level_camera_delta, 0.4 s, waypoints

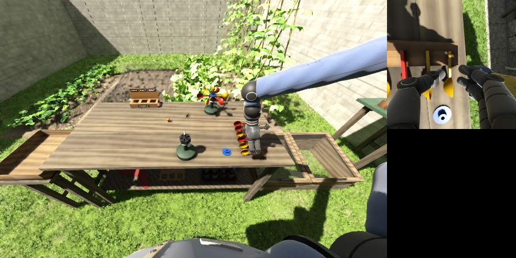R 347 620 466, 23 95 -21, -13 -19 -97, 28, tips 0 -26 177, 15 25 178, -15 24 178. Base. Camera 1509, 0 70 72, 100 0 0

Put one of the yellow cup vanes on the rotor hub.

R500519501501500500491t500506498i500495498m500494498
